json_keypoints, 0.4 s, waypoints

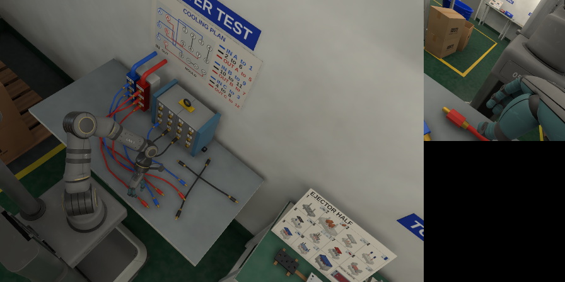R 272 -61 72, -6 -27 -96, -100 2 6, 23, tips 13 21 104, 18 57 105, 4 58 105. Base. Camera -75 -430 1392, 50 19 -84, 61 -77 19
{"arm": {"points": [280.2, -29.6, 187.7, 294.2, -61.8, 70.9, 250.8, -61.1, 73.7], "thumb": [12.7, 21.4, 104.2], "index": [18.0, 57.3, 105.5], "middle": [3.6, 57.7, 105.4]}, "base": [0.0, 0.0, 0.000]}

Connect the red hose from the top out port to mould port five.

{"arm": {"points": [277.9, -55.2, 147.9, 290.6, -87.8, 31.1, 247.3, -86.1, 34.0], "thumb": [12.6, 21.5, 104.2]}}
